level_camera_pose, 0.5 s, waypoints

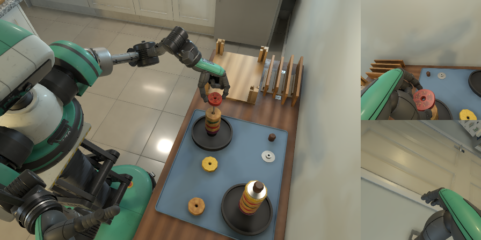R -127 395 48, 98 -17 -1, 1 11 -99, 96, tips 15 -12 123, 21 106 124, 4 106 125, -13 107 122, -28 104 102. L 77 628 531, 7 91 -41, -99 0 -17, 28, tips 15 -17 124, 15 -76 125, 6 -45 65, -10 -42 57, -22 -41 52. Base. Camera 855, -5 82 58, 100 6 0
R468599262598483499501511401096t500500500i500500500m500500500r500500500l500500500 L519657383507591459401500483028t500500500i500500500m500500500r500500500l500500500 B500500500

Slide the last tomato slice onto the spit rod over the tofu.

L519673383507591459401500483013t501493499i500506499m500501500l500500501
